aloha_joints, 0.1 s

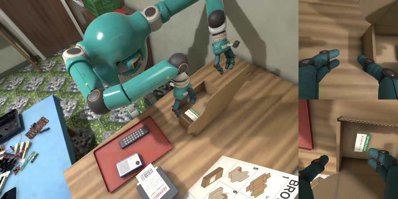R joints 112 33 -64 84 80 -97 -25, 549 22 944, 19 -1 -98, -16 99 -4, 80, tips 0 -49 146, 12 48 147, -12 48 147. L joints 102 100 -72 122 -98 62 -39, 531 319 958, 50 -7 -86, -4 -100 6, 35, tips 0 27 146, 12 -25 146, -12 -25 147. Torso joints 402. Base. Camera 778 -247 1523, -53 25 -81, 61 78 -16
[1.775, 1.739, -1.261, 2.127, -1.705, 1.077, -0.678, 0.28, 0.000, 0.027, 0.146, 0.012, -0.025, 0.146, -0.012, -0.025, 0.147, 1.963, 0.573, -1.123, 1.469, 1.391, -1.700, -0.441, 0.63, 0.000, -0.049, 0.146, 0.012, 0.048, 0.147, -0.012, 0.048, 0.147, 0.402, 0.000, 0.000, 0.000]

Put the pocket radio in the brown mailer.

[1.776, 1.741, -1.260, 2.128, -1.705, 1.078, -0.678, 0.28, 0.000, 0.027, 0.145, 0.012, -0.025, 0.146, -0.012, -0.026, 0.147, 1.912, 0.740, -1.092, 1.617, 1.424, -1.712, -0.661, 0.64, 0.000, -0.049, 0.145, 0.012, 0.048, 0.147, -0.012, 0.048, 0.147, 0.402, 0.000, 0.000, 0.000]
